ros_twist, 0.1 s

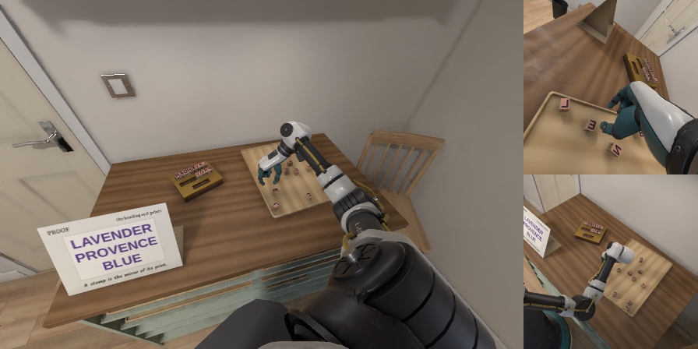R 453 -431 917, -7 4 -100, 52 86 0, 18, tips 15 24 125, 15 70 125, 6 43 74, -10 40 66, -21 39 60. Base. Head -40 42. Camera 68 -60 1470, 55 -47 -69, -64 -77 1

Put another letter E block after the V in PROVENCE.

twist: {linear: {x: -0.048, y: -0.035, z: -0.019}, angular: {x: 0.01, y: 0.00, z: 0.24}}
gripper: {position: 0.018}
thumb: {thumb_x: 0.000, thumb_y: 0.000, thumb_z: 0.000}
index: {index_x: 0.000, index_y: 0.000, index_z: 0.000}
middle: {middle_x: 0.000, middle_y: 0.000, middle_z: 0.000}
ring: {ring_x: 0.000, ring_y: 0.000, ring_z: 0.000}
little: {little_x: 0.000, little_y: 0.000, little_z: 0.000}
cmd_vel: {linear: {x: 0.000, y: 0.000}, angular: {z: 0.00}}
head: {pan: 0.00, tilt: 0.00}
